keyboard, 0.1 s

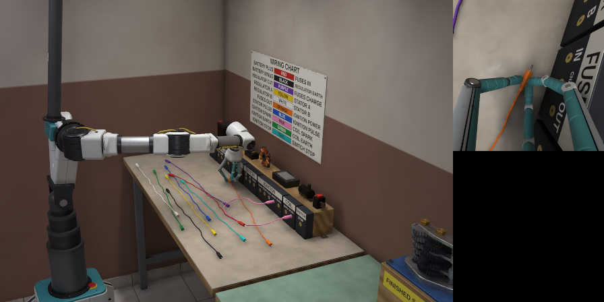R 24 983 2289, -9 93 35, 97 0 24, 4, tips 0 -18 198, 5 1 200, -2 2 198. Base. Camera 997, 0 34 94, 100 0 0

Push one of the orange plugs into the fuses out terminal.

> r15 z19 thumb 0 -8 3 index 8 5 7 middle -7 5 7
